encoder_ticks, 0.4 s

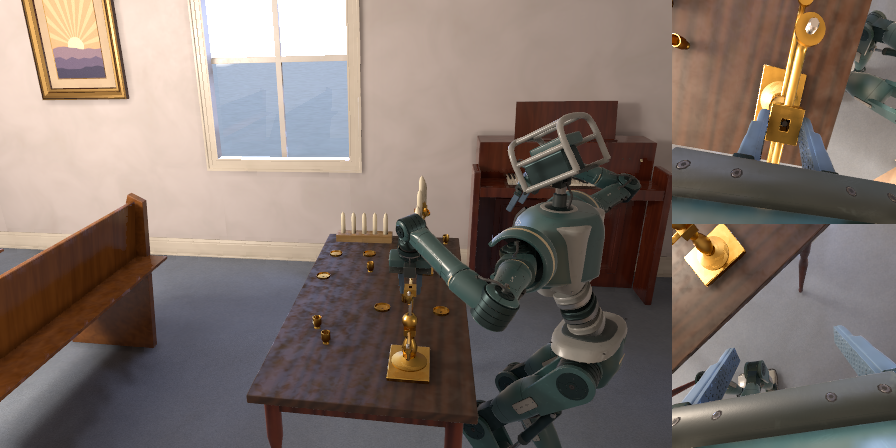R joints 74 109 -43 133 -76 87 29, 308 -397 281, 41 0 -91, 1 -100 0, 110. L joints 83 106 -58 123 -65 98 -37, 278 405 253, 13 -22 -97, -87 -50 0, 34. Torso joints 295. Base. Camera -429 1533 930, 61 -71 -34, -76 -64 -3
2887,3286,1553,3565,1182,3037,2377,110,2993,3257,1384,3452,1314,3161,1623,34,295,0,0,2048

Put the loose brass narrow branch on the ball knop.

2887,3287,1552,3566,1182,3036,2376,110,2990,3262,1378,3456,1312,3152,1619,0,295,0,0,2048
